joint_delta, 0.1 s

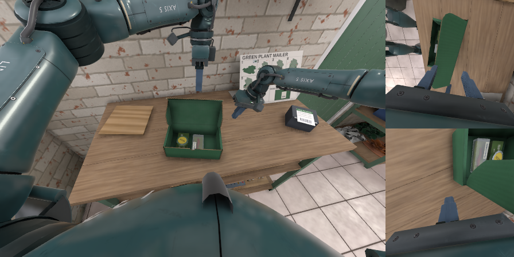R joints 97 29 -112 73 -64 61 22, 571 -123 134, 5 32 -95, -24 92 30, 0. L joints 110 9 -101 58 -65 97 -37, 537 46 299, -10 0 -100, 99 7 -10, 58. Torso joints 456. Base. Head 8 48. Camera 108 10 532, 66 9 -74, 13 -99 0

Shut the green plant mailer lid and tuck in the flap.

R499499501498501500497500 L479494496483499497488500 B500500500
